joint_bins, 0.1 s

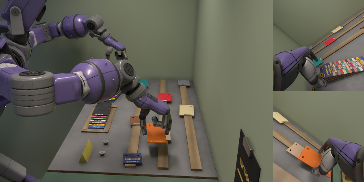R joints 142 71 -112 117 -121 65 -113, 537 -311 77, 2 0 -100, 97 -23 2, 35, tips 15 11 125, 15 80 126, 6 44 71, -10 40 63. L joints 111 79 -67 115 80 -67 22, 507 308 122, 0 0 -100, -96 27 0, 49, tips 15 -3 125, 15 -90 126, 6 -43 74, -10 -40 66. Torso joints 349. Base. Camera 286 -1202 558, 19 92 -35, 98 -21 0

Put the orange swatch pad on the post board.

136 121 125 137 131 136 142 55 128 128 128 128 128 128 128 128 127 128 128 128 128 128 128 128 128 128 128 131 128 128 128 128 128 128 128 128 128 128 128 128 128 128 128 128
